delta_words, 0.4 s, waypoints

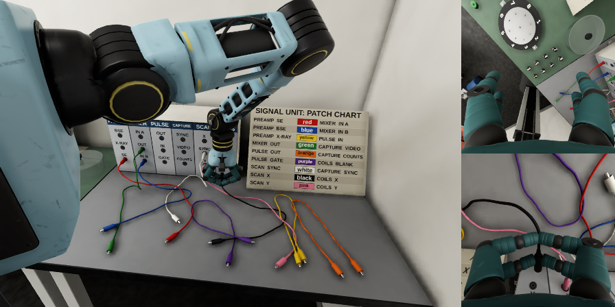R -17 448 608, 0 100 -2, -100 0 -2, 0, tips 19 -5 107, 19 6 107, -19 11 107, -19 -11 107. L -661 158 548, 0 100 0, 69 0 73, 112, tips 19 66 131, 19 -66 131, -19 -66 131, -19 66 131. Base. Camera 520, 1 48 88, 100 -3 0

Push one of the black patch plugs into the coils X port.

R right 5 down 26 away 62 tipaway 1 cw 5t500509493i500486486m500485488r500515488 L right 0 tipaway 0 B500500500
